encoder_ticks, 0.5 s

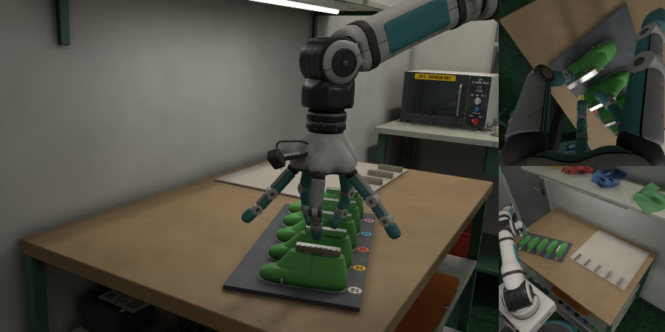R joints -57 63 50 0 68 131, 447 607 112, -1 -1 -100, 29 -96 1, 47, tips 0 -32 146, 109 -35 133, 18 25 146, -18 25 146, -111 -36 130. Torso joints 743. Base. Camera 135 1314 385, 52 -82 -23, -84 -54 3
1395,2762,2617,2047,2819,3533,47,0,-32,146,109,-35,133,18,25,146,-18,25,146,-111,-36,130,743,0,0,2048

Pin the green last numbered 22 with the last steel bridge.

1395,2710,2594,2047,2895,3532,75,0,-45,146,114,-36,128,26,37,146,-26,37,146,-112,-36,129,743,0,0,2048
